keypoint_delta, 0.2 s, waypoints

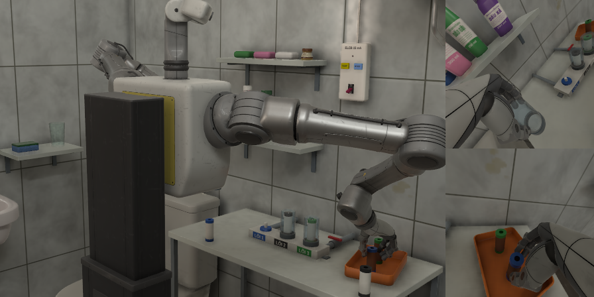R 452 607 1551, -5 93 38, 98 -3 20, 38, tips 14 24 134, 26 78 136, 7 79 136, -11 75 132. L -27 454 1964, 0 100 0, -91 0 -41, 44, tips 14 -21 134, 25 -80 135, 6 -80 136, -11 -74 132. Base. Camera 1458, 0 19 98, 100 -1 0

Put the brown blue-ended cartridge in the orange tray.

R500476500483500498517499505t498490500i500510500m500510500r500513499 L500500500514500506487500494t499481496i499512498m500508498r500499500 B500500500
